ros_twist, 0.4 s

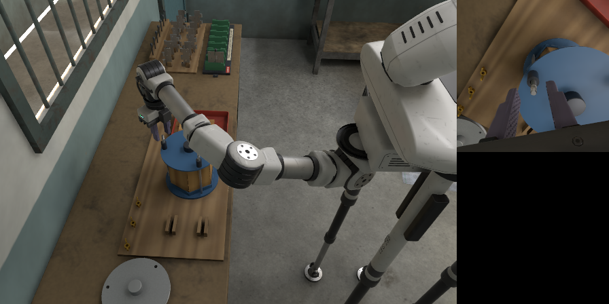R 801 -151 1053, 0 0 -100, -67 -74 0, 34. Camera 585 653 1829, 0 -68 -73, -100 -2 1

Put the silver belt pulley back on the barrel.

twist: {linear: {x: 0.018, y: 0.173, z: 0.064}, angular: {x: 0.00, y: 0.00, z: 0.00}}
gripper: {position: 0.058}
